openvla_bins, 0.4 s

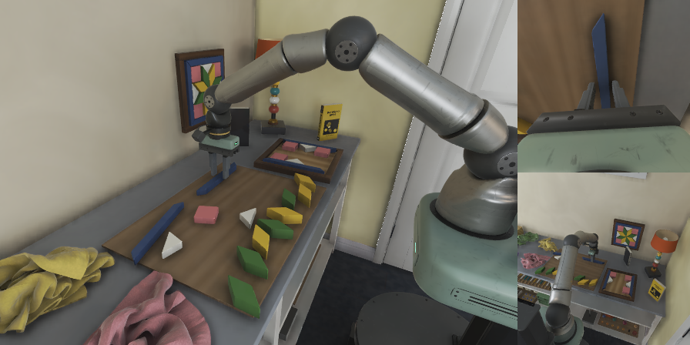R -118 0 886, -4 89 46, -90 -22 36, 31. Base. Camera 446, 3 -89 -46

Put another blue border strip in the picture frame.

128 131 129 128 128 128 72 128 128 128
